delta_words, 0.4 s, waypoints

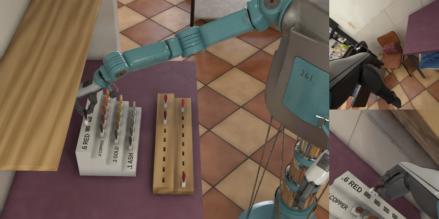R -275 1037 1133, -8 100 0, -100 -8 2, 5, tips 15 37 124, 24 56 125, 6 57 125. L 393 978 740, 0 100 0, 72 0 69, 96, tips 15 12 123, 21 -106 124, 4 -106 125. Base. Camera 1247, 0 67 74, 100 0 0

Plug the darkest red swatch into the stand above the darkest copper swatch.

R left 2 down 15 near 1 tipaway 1 cw 6 tipright 1 close 5t502518493i498490496m500491496 L right 0 B500500500
